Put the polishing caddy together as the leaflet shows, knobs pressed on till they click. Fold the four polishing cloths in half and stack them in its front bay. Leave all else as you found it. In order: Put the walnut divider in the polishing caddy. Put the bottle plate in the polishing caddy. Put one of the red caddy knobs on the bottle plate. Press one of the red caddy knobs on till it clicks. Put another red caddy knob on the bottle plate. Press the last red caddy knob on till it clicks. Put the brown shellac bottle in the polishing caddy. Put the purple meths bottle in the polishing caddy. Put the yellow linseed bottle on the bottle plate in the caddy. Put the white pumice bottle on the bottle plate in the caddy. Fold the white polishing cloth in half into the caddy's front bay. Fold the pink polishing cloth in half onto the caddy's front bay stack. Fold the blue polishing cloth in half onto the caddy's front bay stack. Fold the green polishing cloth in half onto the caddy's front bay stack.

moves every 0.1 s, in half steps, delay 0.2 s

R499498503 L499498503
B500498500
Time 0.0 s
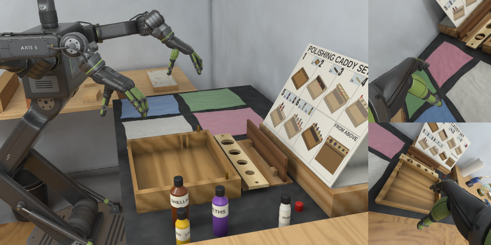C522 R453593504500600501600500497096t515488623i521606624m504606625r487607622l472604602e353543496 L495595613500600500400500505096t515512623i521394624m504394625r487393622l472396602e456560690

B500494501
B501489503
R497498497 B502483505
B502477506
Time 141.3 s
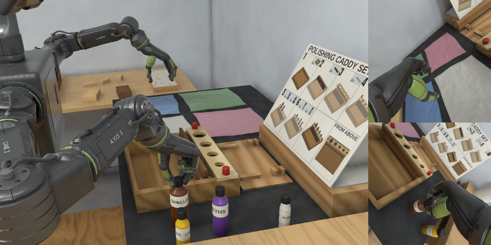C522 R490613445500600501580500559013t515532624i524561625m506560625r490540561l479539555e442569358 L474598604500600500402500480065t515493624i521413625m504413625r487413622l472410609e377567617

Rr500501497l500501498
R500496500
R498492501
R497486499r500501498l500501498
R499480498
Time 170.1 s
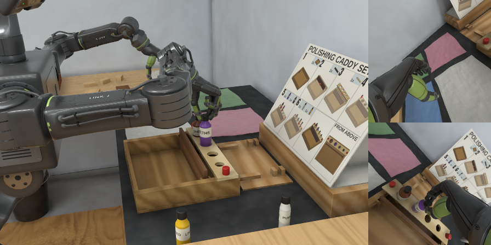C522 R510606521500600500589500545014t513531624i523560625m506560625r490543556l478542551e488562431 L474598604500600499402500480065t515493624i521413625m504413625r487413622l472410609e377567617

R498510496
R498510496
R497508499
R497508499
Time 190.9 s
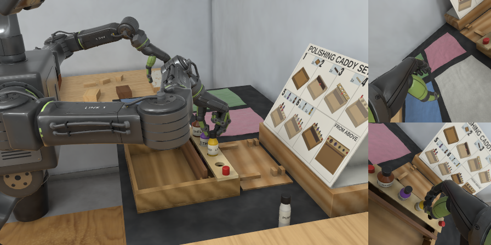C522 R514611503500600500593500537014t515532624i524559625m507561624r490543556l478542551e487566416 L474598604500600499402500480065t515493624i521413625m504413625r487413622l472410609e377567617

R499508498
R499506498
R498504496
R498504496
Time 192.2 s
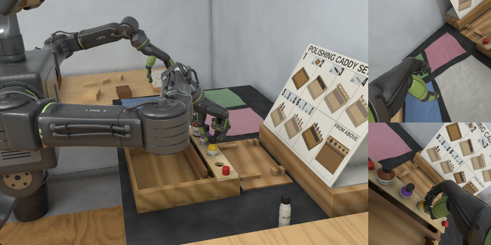C522 R514615503500600500593500537014t515532624i524559625m507561624r490543556l478542551e487568416 L474598604500600500402500480065t515493624i521413625m504413625r487413622l472410609e377567617

Rm499493497
hold
hold
Rt501511497i499494498m500495498
Rt500503499i500498499m500499499
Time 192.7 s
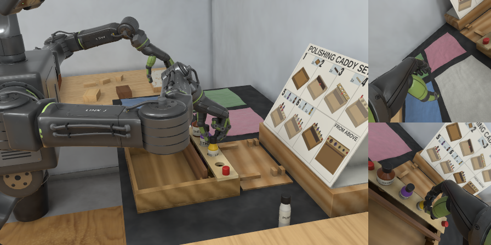C522 R514615504500600500593500537014t515532624i523560625m506561624r490543556l478542551e487568416 L474598604500600500402500480065t515493624i521413625m504413625r487413622l472410609e377567617

Rt500499500i500501500m500501500
Rt500497500i500504500m500503500
Rt500495500i500507500m500505500r500500501
Rt500489500i500514500m500513501r500498503l500500503
Rt500491500i500510500m500509501r500498506l500499504
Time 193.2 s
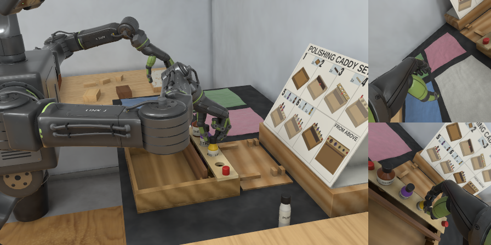C522 R514615503500600500593500537019t515529624i523562625m506564624r490543556l478542551e487568416 L474598604500600500402500480065t515493624i521413625m504413625r487413622l472410609e377567617

Rt500495500r500499504l501498506
Rl500498503
Rr500500502l500499502
Rl500500502
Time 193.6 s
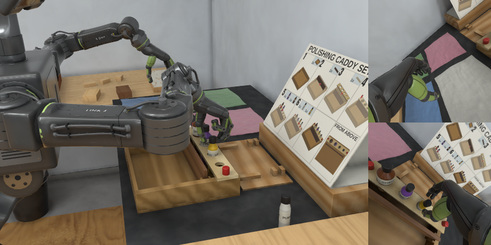C522 R514615503500600500593500537038t515520624i523574625m506573625r490541561l478540556e487568416 L474598604500600500402500480065t515493624i521413625m504413625r487413622l472410609e377567617

Rr500500502
R498496496r500500502
R498492496r500500502l501500501
R498486496r500500502
R497478499
R498470496l500499501
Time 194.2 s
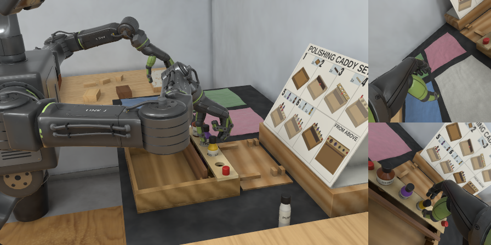C522 R514614503500600500593500537038t515520624i523574625m506573625r490541565l479540559e487567416 L474598604500600500402500480065t515493624i521413625m504413625r487413622l472410609e377567617

R501464493
R506462482
R513468468500502500500
R519476457500504500500
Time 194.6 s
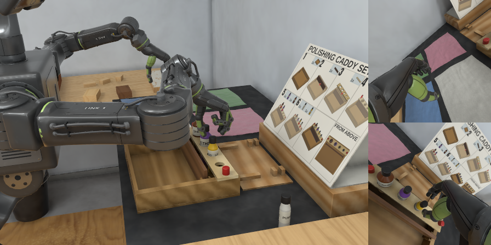C522 R515608503500600500593500537038t515520624i523574625m506573625r490541566l479539560e487564415 L474598604500600499402500480065t515493624i521413625m504413625r487413622l472410609e377567617

R522486449
R523494447500504500500
R524498444e486498458
R525498446500504500500
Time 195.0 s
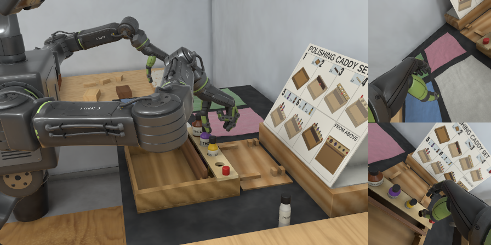C522 R519604494500600500594500534038t515520624i523574625m506573625r490541566l478539560e485564407 L474598604500600499402500480065t515493624i521413625m504413625r487413622l472410609e377567617

R523498447
R523500447500504500500
R524500444
R524498444500504500500
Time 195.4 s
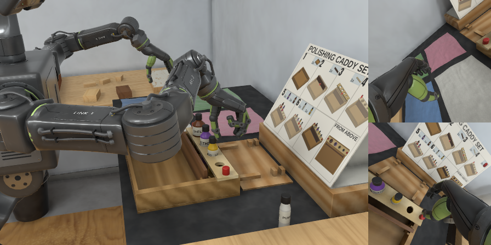C522 R525604482500600500595500532038t515520624i523574625m506573625r490541566l478539560e482564399 L474598604500600499402500480065t515493624i521413625m504413625r487413622l472410609e377567617

R524498444502504499500
R525498446502504499500
R524498444500504500500e484498472
R523498447e485496474
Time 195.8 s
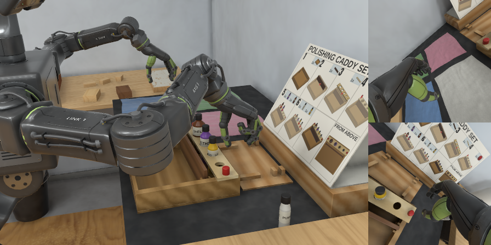C522 R530604471500600500596500529038t515520624i523574625m506573625r490541566l478539560e478565391 L474598604500600499402500480065t515493624i521413625m504413625r487413622l472410609e377567617

R525498446500504500500e483498475 Le500500500
R524500444500504500500
R522500445500504500500
R525494446
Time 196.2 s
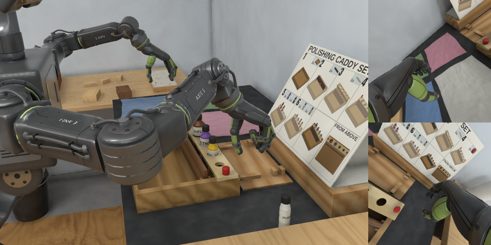C522 R536604460500600500596500527038t515520624i523574625m506573625r490541566l478539560e474565385 L474598604500600499402500480065t515493624i521413625m504413625r487413622l472410609e377567617

R525498446500504500500
R523500447500504500500
R523500447500504500500
R523498447500504500500
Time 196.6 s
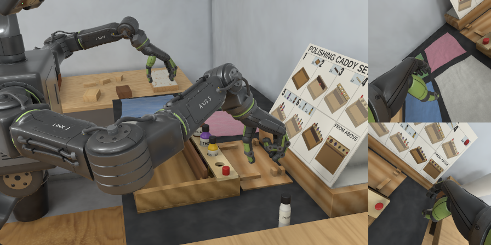C522 R542604448500600500597500524038t515520624i523574625m506573625r490541566l478539560e471566381 L474598604500600500402500480065t515493624i521413625m504413625r487413622l472410609e377567617

R521498447
R519502453499504498500
R517514462
R512522473e497504493
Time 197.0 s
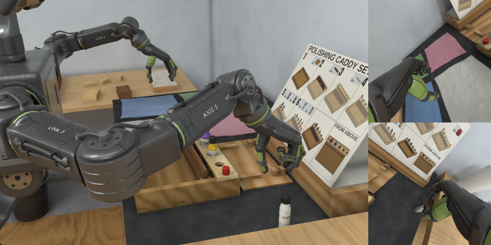C522 R547604438499600500598500522038t515520624i523574625m506573625r490541566l478539560e469567378 L474598604500600500402500480065t515493624i521413625m504413625r487413622l472410609e377567617

R506528484e498504494
R501526493
R498524496
R497518499
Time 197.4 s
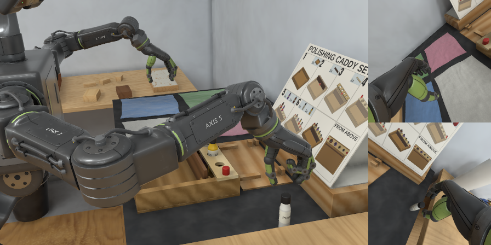C522 R550610433500600500598500521038t515520624i523574625m506573625r490541566l478539560e468568377 L474598604500600500402500480065t515493624i521413625m504413625r487413622l472410609e377567617

R497514499
R499508498
R499502498
hold
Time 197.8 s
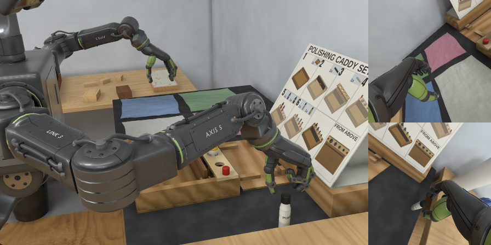C522 R550614433500600500598500521038t515520624i523574625m506573625r490541566l478539560e468569377 L474598604500600500402500480065t515493624i521413625m504413625r487413622l472410609e377567617

hold
R497502499
R500506500
R500510500
R500512500
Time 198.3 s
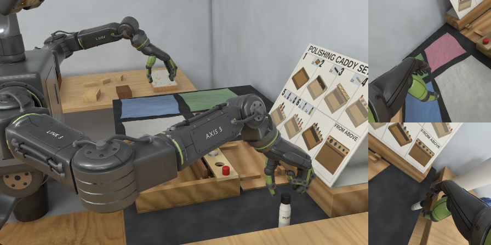C522 R550614432500600500598500521038t515520624i523574625m506573625r490541566l478539560e468570377 L474598604500600500402500480065t515493624i521413625m504413625r487413622l472410609e377567617

R499514498
R499514498
R499512498
R497510499
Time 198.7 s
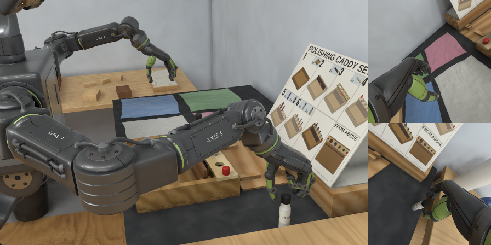C522 R550618433500600500598500521038t515520624i523574625m506573625r490541566l478539560e468571377 L474598604500600500402500480065t515493624i521413625m504413625r487413622l472410609e377567617

R497508499
R497506499
hold
hold
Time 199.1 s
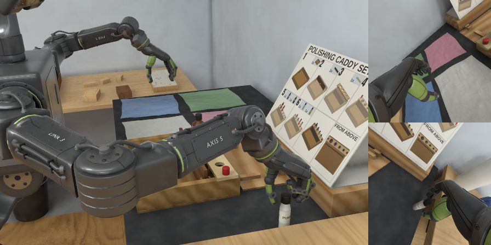C522 R550620433500600500598500521038t515520624i523574625m506573625r490541566l478539560e468572377 L474598604500600500402500480065t515493624i521413625m504413625r487413622l472410609e377567617

hold
Rt500505500i501495500m501495500
hold
Rt500505500i500495500m500495500
Rt500504500i500495500m500495500
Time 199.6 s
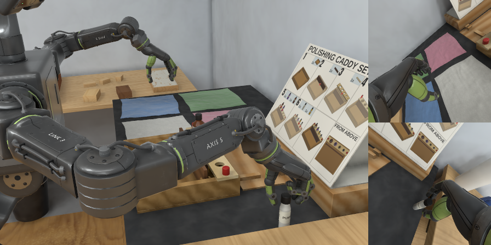C522 R550620433500600500598500521031t515524624i524570625m507570625r490541566l478539560e468572377 L474598604500600500402500480065t515493624i521413625m504413625r487413622l472410609e377567617

Rt500504500i500495500m500495500
Rt500504500i500495500m500495500
Rt500504500i500495500m500495500
Rt500504500i500495500m500495500
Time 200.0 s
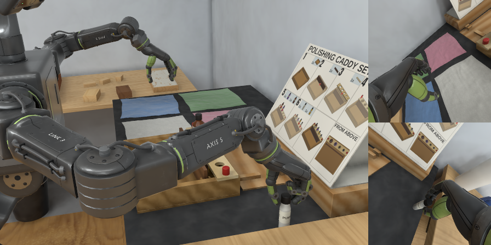C522 R550620432500600500598500521021t515528624i524564625m506564625r490541566l478539560e468572377 L474598604500600500402500480065t515493624i521413625m504413625r487413622l472410609e377567617

Rt500502500i500499500m500495500
Ri500499500m500499500
Rt501508498i499496499m500497499l500500499
Rt501514496i499493498m499495497r500500497l501500497
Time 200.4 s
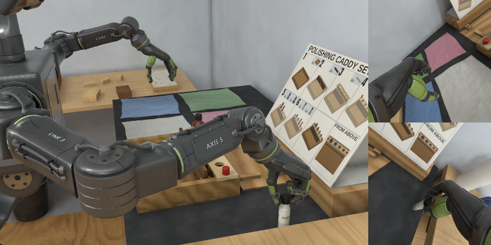C522 R550620433500600500598500521017t515529625i524562626m507560626r490541566l478539560e468572377 L474598604500600500402500480065t515493624i521413625m504413625r487413622l472410609e377567617

hold
Rt501514496i499492497m500493497r500500497l501501497
Rr500500497l501501497
Ri498492498
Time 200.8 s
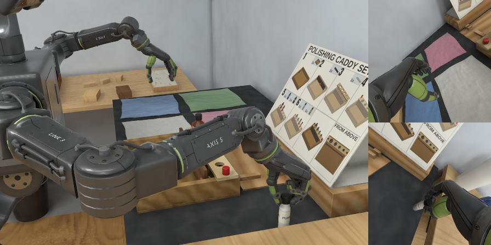C522 R550620433500600500598500521014t515531624i524561625m506560625r490540563l479539557e468572377 L474598604500600500402500480065t515493624i521413625m504413625r487413622l472410609e377567617

Rt501514496r500500497l500500498
Rt501515496l500500498
Rr500501497l500500498
R500496500t502516495m499493497l500501498
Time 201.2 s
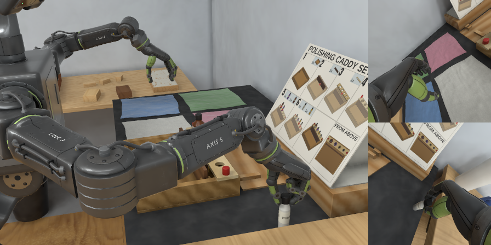C522 R550620433500600500598500521014t515531624i524561626m507559625r490540559l479540554e468572377 L474598604500600500402500480065t515493624i521413625m504413625r487413622l472410609e377567617

R499492498i498491497r500501498
R497484499l500501499
R497478499t502516495r499501499l500501499
R497474499
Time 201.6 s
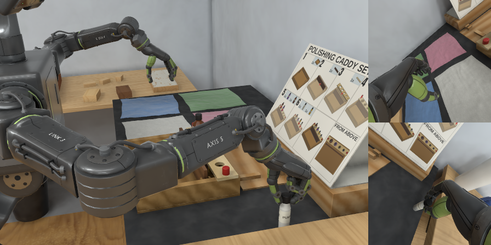C522 R550619433500600500598500521014t515531624i524561626m506560625r490541557l479541552e468571377 L474598604500600500402500480065t515493624i521413625m504413625r487413622l472410609e377567617

R497470499t502517495m500492497r499501499
R498464501i499490497r500501499
R498458501
R500452500t502518494i498490496m499492496
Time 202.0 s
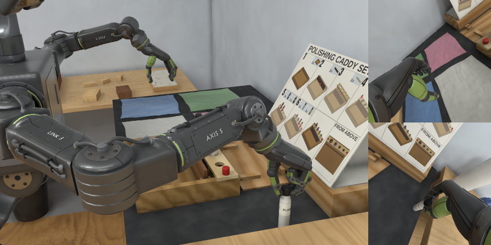C522 R550613433500600500598500521014t515531624i524561626m506559625r490542556l478542551e468570377 L474598604500600500402500480065t515493624i521413625m504413625r487413622l472410609e377567617

R497448499e502478504
R496446500e504478505
R496446502e505478507
R492450512
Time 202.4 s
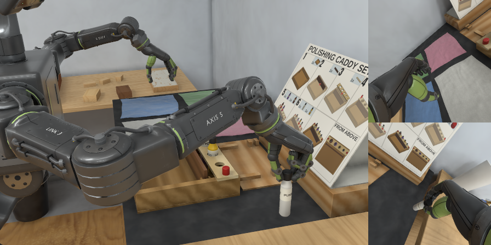C522 R550602433500600500598500521013t515531624i524561625m506559625r490543556l478542551e468566378 L474598604500600500402500480065t515493624i521413625m504413625r487413622l472410609e377566617

R484458524
R478472535
R474486541
R472494547501498502500
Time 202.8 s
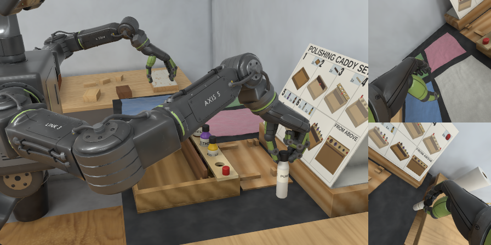C522 R547594437500600500598500520013t515531624i524561625m506559625r490543556l478542551e470562379 L474598604500600500402500480065t515493624i521413625m504413625r487413622l472410609e377567617

R472496547
R471498545
R471498545
R471498545500498500500e511492515
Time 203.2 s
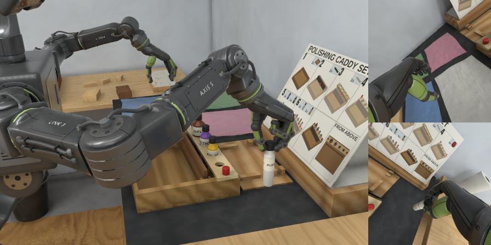C522 R541594447500600500598500521013t515531624i524561625m506559625r490543556l478542551e472562382 L474598604500600500402500480065t515493624i521413625m504413625r487413622l472410609e377567617

R471498545e512492517
R471498545e512492519
R471498545500498500500
R472496547
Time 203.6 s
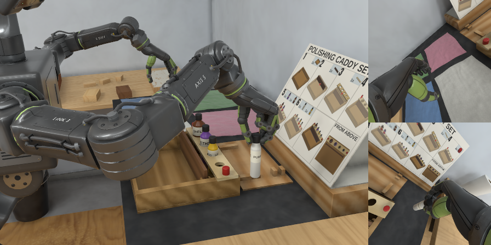C522 R535594457500600500598500522013t515531624i524561625m506559625r490543556l478542551e474561386 L474598604500600500402500480065t515493624i521413625m504413625r487413622l472410609e377567617

R471498545
R471498545
R473498544502498499500
R471498545
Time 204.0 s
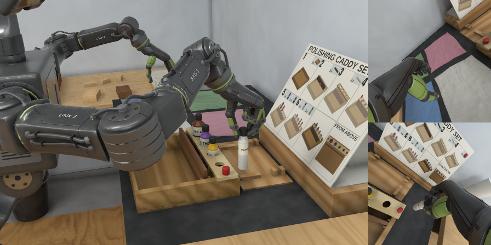C522 R529594468500600500597500523013t515531624i524561625m506559625r490543556l478542551e477560391 L474598604500600500402500480065t515493624i521413625m504413625r487413622l472410609e377567617

R471498545
R472498542
R475498539500498500500t501518494e512490528
R476498536e511486530
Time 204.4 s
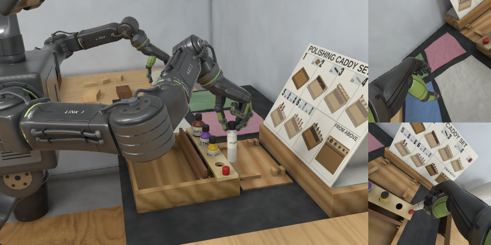C522 R524594478500600500597500524013t515531624i524561625m506559625r490543556l478542551e481559397 L474598604500600500402500480065t515493624i521413625m504413625r487413622l472410609e377567617

R477498534
R481502528
R485510522
R488518514
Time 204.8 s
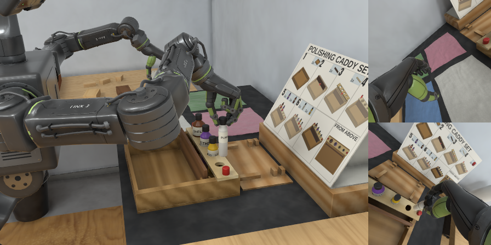C522 R519594485500600500597500525013t514531624i524561625m506559625r490543556l478542551e483557403 L474598604500600500402500480065t515493624i521413625m504413625r487413622l472410609e377567617

R494520507
R496518502
R497516499
R498512496
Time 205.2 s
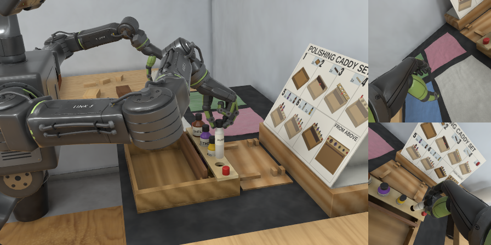C522 R518598488500600500597500525013t514531624i524561625m506559625r490543556l478542551e484559405 L474598604500600500402500480065t515493624i521413625m504413625r487413622l472410609e377567617

R498508496
R498504496
hold
hold
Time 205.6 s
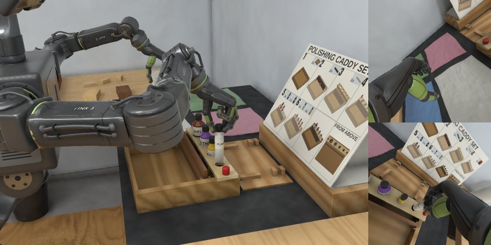C522 R518601488500600500597500525013t514531624i524561625m506559625r490543556l478542551e484561404 L474598604500600500402500480065t515493624i521413625m504413625r487413622l472410609e377567617

R499498498
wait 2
R499500498
hold
R497502499
R497504497
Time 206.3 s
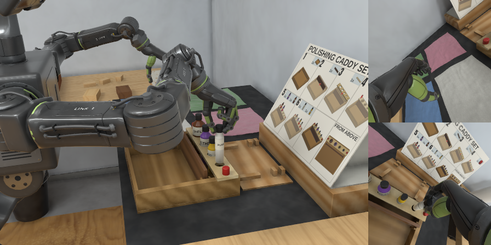C522 R518601488500600500597500525013t514531624i524561625m506559625r490543556l478542551e484561404 L474598604500600500402500480065t515493624i521413625m504413625r487413622l472410609e377567617

R497504497
R498504496
R499504498
R499504498
